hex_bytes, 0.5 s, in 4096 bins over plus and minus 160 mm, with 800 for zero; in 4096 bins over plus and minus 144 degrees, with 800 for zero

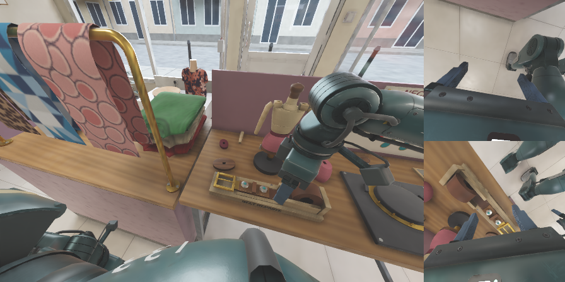R 174 291 183, 0 100 0, -65 0 -76, 75. L -310 612 76, 0 100 -1, 96 0 -26, 110. Base. Camera 1219, 0 65 76, 100 0 0

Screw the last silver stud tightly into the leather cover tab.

8E08A3752800800800469800800800800800800000800800800
